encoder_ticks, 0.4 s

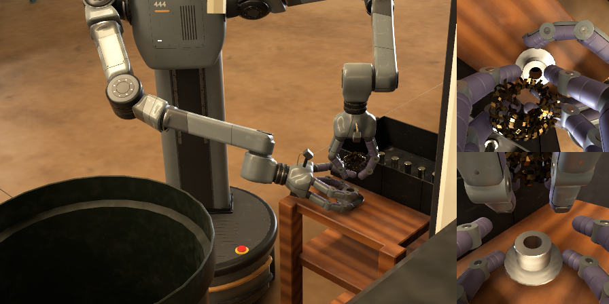R joints 55 -10 -88 60 121 -13 22, 548 482 34, 9 96 -26, 100 -9 0, 90, tips 22 -55 176, 22 54 176, -22 45 176, -22 -44 177. L joints -35 108 13 92 -75 67 -89, 549 490 102, 0 0 -100, -9 -100 0, 24, tips 22 21 175, 22 -22 175, -22 -24 176, -22 22 175. Torso joints 517. Camera 2280 238 1093, -88 -4 -47, -2 100 -5
2674,1932,1048,2727,3424,1896,2301,90,22,-55,176,22,54,176,-22,45,176,-22,-44,177,1651,3275,2193,3090,1199,2806,1032,24,22,21,175,22,-22,175,-22,-24,176,-22,22,175,517

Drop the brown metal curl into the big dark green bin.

2674,1932,1047,2728,3424,1897,2301,91,22,-55,176,22,55,176,-22,38,176,-22,-37,176,1682,3270,2186,3091,1197,2835,1031,25,22,22,175,22,-22,175,-22,-23,176,-22,22,176,517
